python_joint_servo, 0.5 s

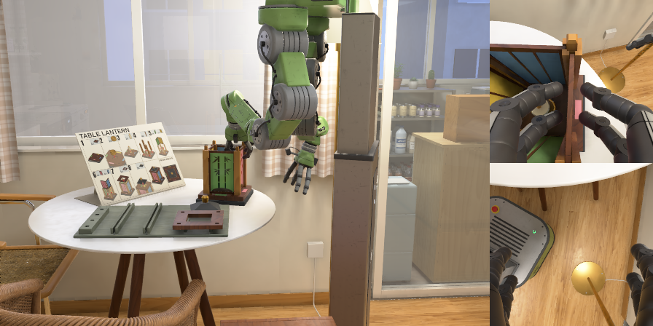R joints 89 -57 62 81 158 118 110, 158 -364 767, 30 18 -94, 52 -86 0, 126, tips 18 -74 147, 18 74 147, -18 74 147, -18 -74 147. L joints -49 -24 64 69 46 -93 85, 344 -226 918, 9 -58 -81, -99 -13 -2, 18, tips 19 17 146, 18 -17 146, -18 -17 146, -18 17 146. Torso joints 733. Base. Camera -265 1619 1295, 30 -93 -21, -95 -30 0
right.servo_j([1.560, -0.998, 1.079, 1.412, 2.755, 2.056, 1.919])
right.gripper.move(0.126)
right.move_thumb(0.018, -0.074, 0.147)
right.move_index(0.018, 0.074, 0.147)
right.move_middle(-0.018, 0.074, 0.147)
right.move_ring(-0.018, -0.074, 0.147)
left.servo_j([-0.859, -0.424, 1.115, 1.203, 0.801, -1.616, 1.481])
left.gripper.move(0.018)
left.move_thumb(0.019, 0.017, 0.146)
left.move_index(0.018, -0.017, 0.146)
left.move_middle(-0.018, -0.017, 0.146)
left.move_ring(-0.018, 0.017, 0.146)
torso.move(0.733)
base.move(0.000, 0.000, 0.000)

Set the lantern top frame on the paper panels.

left.servo_j([-0.811, -0.489, 1.321, 1.236, 0.917, -1.906, 1.638])
left.move_thumb(0.019, 0.017, 0.147)
left.move_index(0.018, -0.017, 0.147)
left.move_middle(-0.018, -0.017, 0.147)
left.move_ring(-0.018, 0.017, 0.147)
